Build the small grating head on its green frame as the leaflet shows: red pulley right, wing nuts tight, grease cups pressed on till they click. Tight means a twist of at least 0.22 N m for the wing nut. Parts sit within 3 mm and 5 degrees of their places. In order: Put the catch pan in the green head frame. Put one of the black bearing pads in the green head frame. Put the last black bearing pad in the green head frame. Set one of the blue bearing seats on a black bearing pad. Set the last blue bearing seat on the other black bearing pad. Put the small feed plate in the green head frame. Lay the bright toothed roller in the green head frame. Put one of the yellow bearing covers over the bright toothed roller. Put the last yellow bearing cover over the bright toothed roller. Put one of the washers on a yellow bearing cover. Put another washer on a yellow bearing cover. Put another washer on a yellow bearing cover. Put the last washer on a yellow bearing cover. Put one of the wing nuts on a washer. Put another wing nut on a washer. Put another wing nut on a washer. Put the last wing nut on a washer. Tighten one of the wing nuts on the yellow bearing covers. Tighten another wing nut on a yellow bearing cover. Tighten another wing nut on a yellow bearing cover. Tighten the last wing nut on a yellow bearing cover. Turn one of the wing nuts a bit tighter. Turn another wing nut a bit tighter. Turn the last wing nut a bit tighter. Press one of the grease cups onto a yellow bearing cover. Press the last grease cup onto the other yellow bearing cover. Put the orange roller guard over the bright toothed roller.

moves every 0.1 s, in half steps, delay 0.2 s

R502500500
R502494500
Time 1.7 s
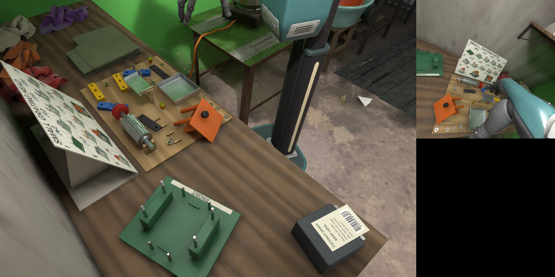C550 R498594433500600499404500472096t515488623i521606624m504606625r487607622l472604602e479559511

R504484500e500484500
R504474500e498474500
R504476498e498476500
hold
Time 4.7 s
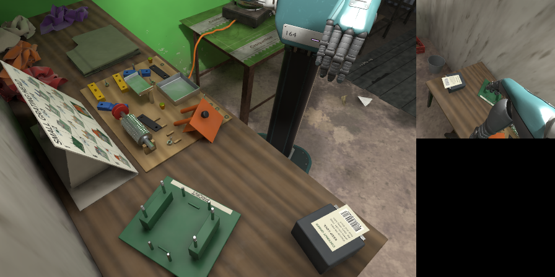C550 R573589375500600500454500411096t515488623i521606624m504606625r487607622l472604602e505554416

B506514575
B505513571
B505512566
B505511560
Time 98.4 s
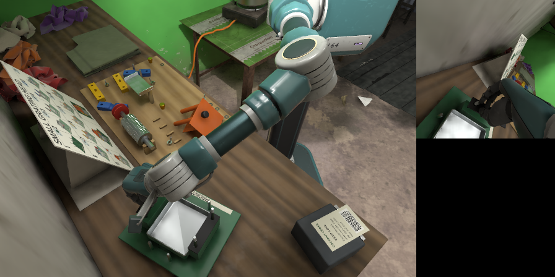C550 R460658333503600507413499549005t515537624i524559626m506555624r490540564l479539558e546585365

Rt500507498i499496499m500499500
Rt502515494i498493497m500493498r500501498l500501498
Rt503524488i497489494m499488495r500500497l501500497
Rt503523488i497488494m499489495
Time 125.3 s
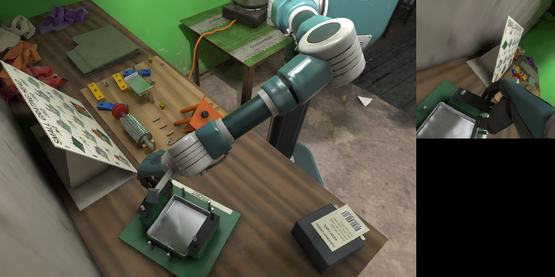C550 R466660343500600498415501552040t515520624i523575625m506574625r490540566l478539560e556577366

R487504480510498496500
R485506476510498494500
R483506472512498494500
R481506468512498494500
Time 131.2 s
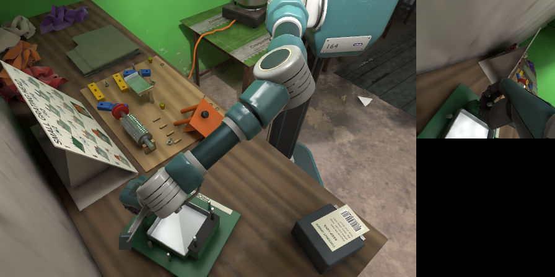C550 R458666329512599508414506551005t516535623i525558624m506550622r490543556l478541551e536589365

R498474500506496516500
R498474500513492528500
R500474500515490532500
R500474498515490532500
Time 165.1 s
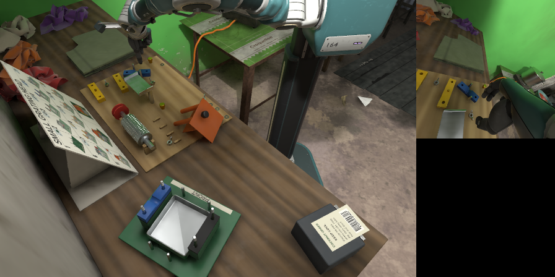C550 R435652476500600500480500598042t515518624i524575626m506575625r490540566l479539560e494559400

R493594552500512502500
R497580522500508502500
R502546504
R502514500502502502500
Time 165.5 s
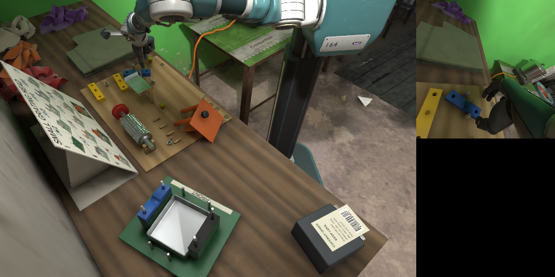C550 R432671492500600500491500600042t515518624i524575626m506575625r490540566l479539560e479572414

hold
R502498498
R502502498
R502512498
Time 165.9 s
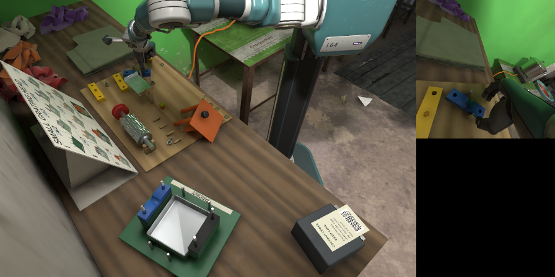C550 R432674492499600501492499600042t515518624i524575626m506575625r490540566l479539560e478577415

R502522498498500500500
R502526498
R502526500
R500520500
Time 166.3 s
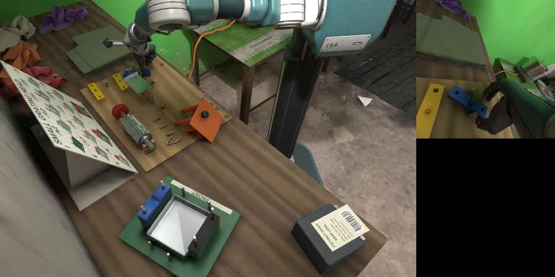C550 R432678492499600500492500600042t515518624i524575626m506575625r490540566l479539560e477578416

R502514500500500500500
R502508500
hold
hold
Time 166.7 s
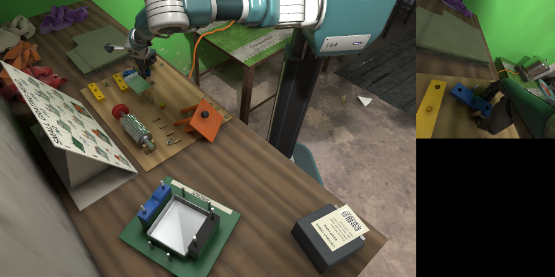C550 R432682492499600500492500600042t515518624i524575626m506575625r490540566l479539560e476581417

hold
hold
hold
R502498498
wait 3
Rt500506500i500495500m500495500
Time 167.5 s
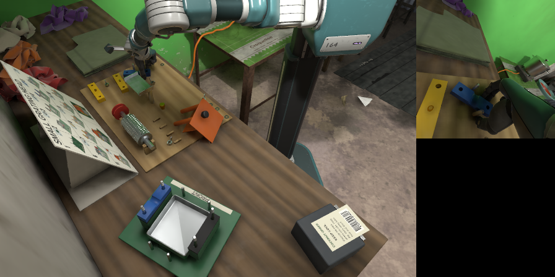C550 R432682491499600500492500600042t515518624i524575626m506575625r490540566l479539560e476581417

hold
Rt500506500i500494500m500495500
Rt500505500i500494500m500495500
Rt500504500i500494500m500495500
Rt500504500i500494500m500495500
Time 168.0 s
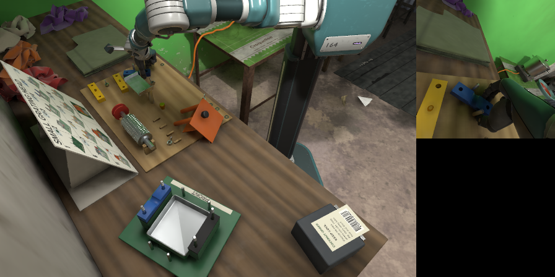C550 R432682491499600500492500600031t515524624i524570626m506570625r490540566l479539560e476581417

Rt500500499i500500499m500495500
Rt500504499i500497499m500499499
Rt501511497i499494498m500497498r500500498l500501498
Rt502519495i499491498m500494497r500500497l501500497
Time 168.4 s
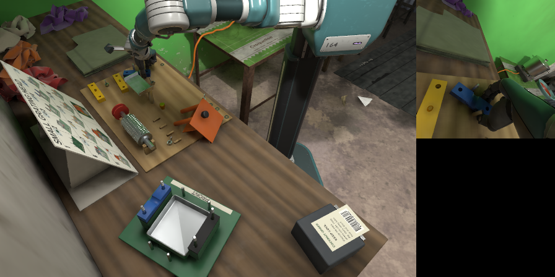C550 R432682491499600500492500600026t515525624i524566625m506565626r490540566l479539560e476581417

Rt502520494i499490497m500492497
Rt502519495r500500497l501500497
Rr500500497
Rl500500497
Rr500500497l500500498
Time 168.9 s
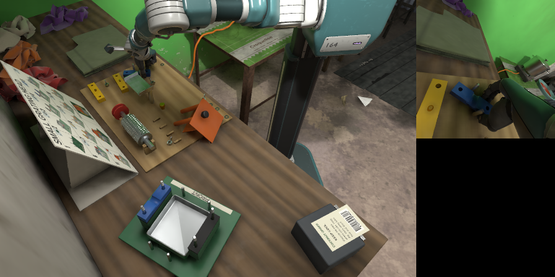C550 R432682491499600500492500600023t515528624i524566625m507566625r491540563l480539557e476581417

R502484500
R504460500500502500500r499500497l500501498
R510428498500508500500
R522396491500516500500
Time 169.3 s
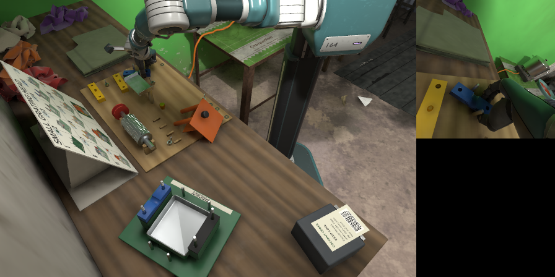C550 R432681491499600500492500600023t515528624i524566625m507566625r491540559l479539554e476580417

R539382479500524500500r500501499l500501499e541452449
R559386464500528502500e552456437
R575402448500532502500
R586420432500534500500t502518495r500501499l500501499
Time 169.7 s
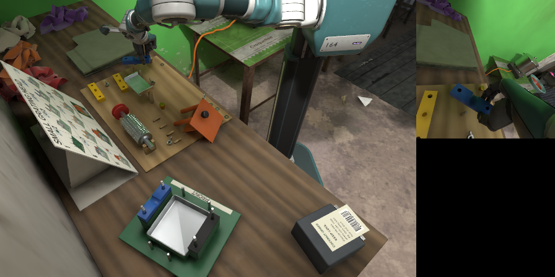C550 R436662489499600500504500600023t515528624i524566625m507566625r490540558l479540552e483570409

R590436420500536498500
R590448410500538500500
R588460402500538500500r500502499
R585468396500540500500
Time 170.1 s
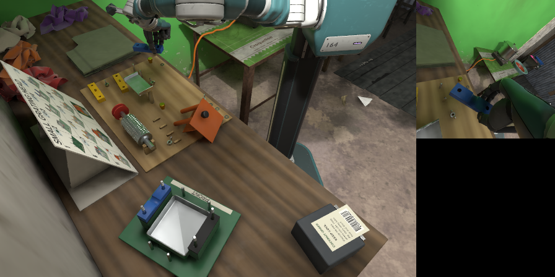C550 R453644476498600500528500596023t515528624i524566625m507566625r490541557l478542551e499562393

R579474390500542498500
R575480386500544498500e587520448
R569484384500544500500
R565486382500544500500
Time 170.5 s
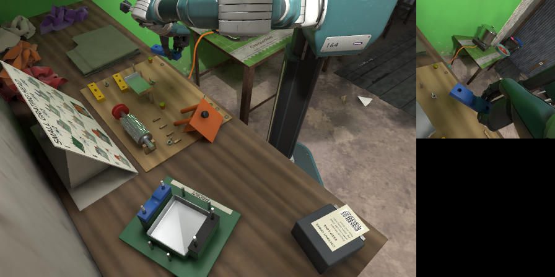C550 R471636453497600501554500584023t515528624i524566625m507566625r490543556l478542551e519563378

R559488378500544498500
R555492375500544498500
R549494373500546498500e552508489
R545496371500546498500e538470507
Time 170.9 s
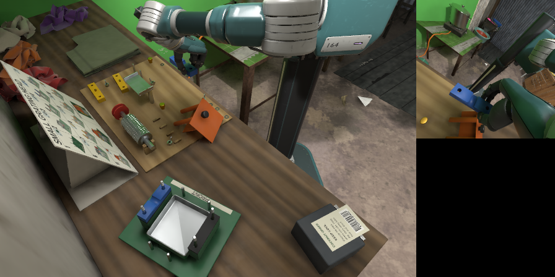C550 R485633427497600503578500562023t515528624i524566625m507566625r490543556l478542551e538566370

R539498371500544498500e523436525
R535498369500544500500e505424536
R529500367500544500500e489430538
R523502365500544500500e471440537
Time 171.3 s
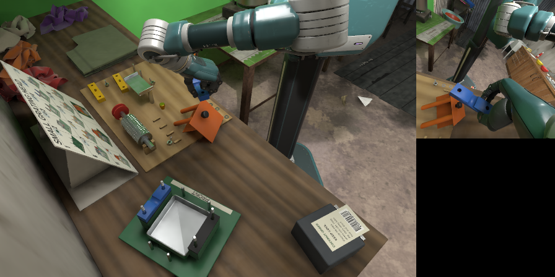C550 R494632399499600505594500534023t515528624i524566625m507566625r490543556l478542551e548561371

R517504364500542500500e457454535
R512504362498540500500e458484517
R506506362498540500500e468520493
R498510362498540500500e469542479
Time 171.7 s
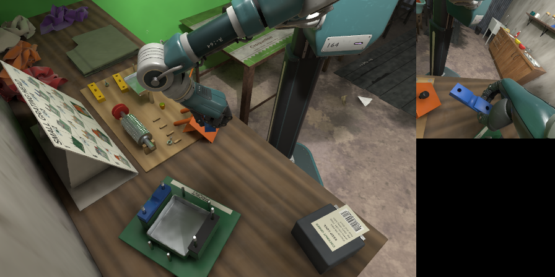C550 R499633371500600507600500503023t515528624i524566625m507566625r490543556l478542551e544549379

R491516362498536500500e463556473
R483520364498534500500e459572469
R475528371500532500500
R467540377500530500500
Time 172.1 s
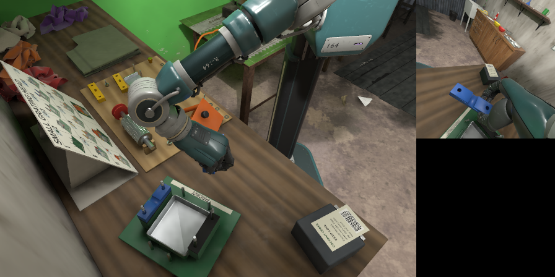C550 R499635341502600506597500475023t515528624i524566625m507566625r490543556l478542551e538556376

R468552403498526500500
R477562443496520500500
R489550474496512500500
R498522492
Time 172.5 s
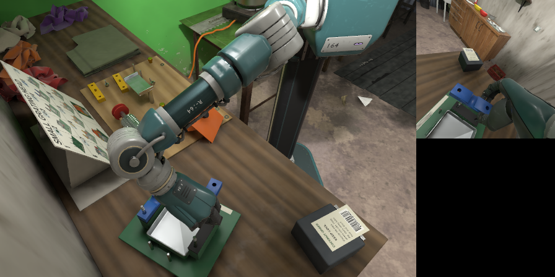C550 R492643315503600507590500456023t515528624i524566625m507566625r490543556l478542551e526574371

hold
hold
R502500504
hold
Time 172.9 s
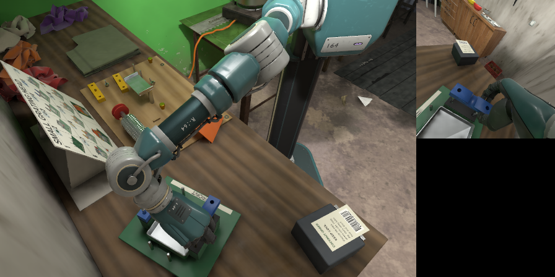C550 R491650311504600506587500451023t515528624i524566625m507566625r490543556l478542551e523580371

hold
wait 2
R502496506
hold
hold
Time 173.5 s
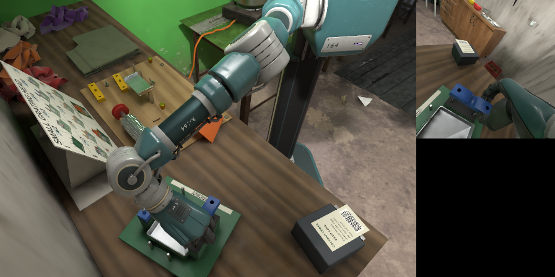C550 R491650311504600505587500451023t515528624i524566625m507566625r490543556l478542551e523580371

R504498504
hold
Rt503518495
R502502504500502500500
R502506506500502502500
R502510506500502502500
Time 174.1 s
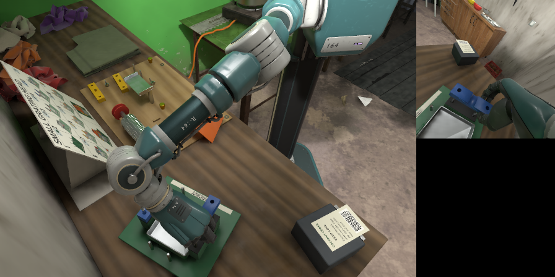C550 R491650312504600505587500451023t515528624i524566625m507566625r490543556l478542551e523580371

R502508504500502502500
R502508504
R504506502
R504506502
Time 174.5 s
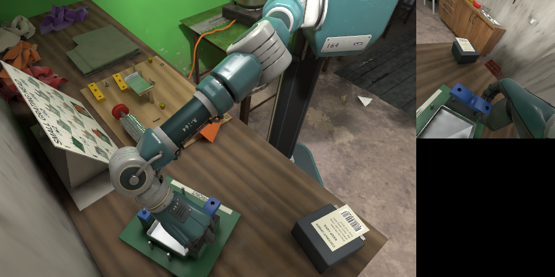C550 R490652312503600505586501449023t516528624i524566625m507565625r490543556l478542551e524580370

R502504504e500520498
R502504504e500520498
R504504504e496518498
R502504504
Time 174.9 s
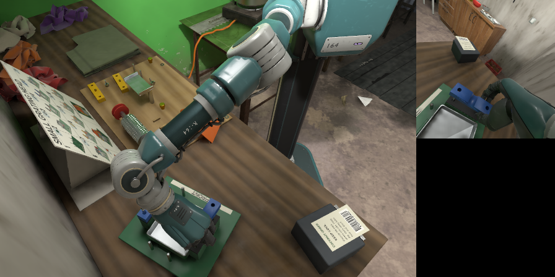C550 R490654312502600505586501449023t516528624i524566625m507565625r490543556l478542551e525582370

R502504504
R502506502
R502508502
R502508504
